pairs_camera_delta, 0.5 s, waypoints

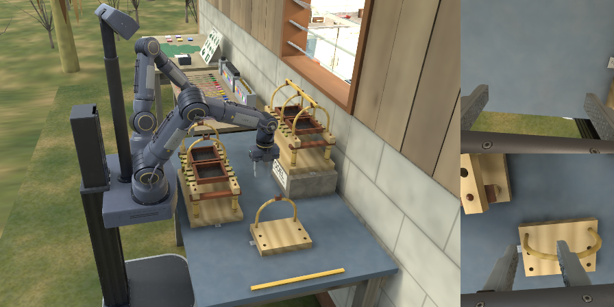R 131 78 1555, -2 87 50, 97 -10 21, 44. L -215 -137 2093, -1 87 49, 25 48 -84, 110. Base. Camera 1093, 1 -87 -50

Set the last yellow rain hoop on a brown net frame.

R: position x=+62 y=+67 z=-20 rotation rx=-0.2 ry=-0.3 rz=-0.5 | L: position x=+0 y=+0 z=+0 rotation rx=+0.0 ry=+0.0 rz=+0.0 | base forward=+0 left=+0 turn_left=+0.0
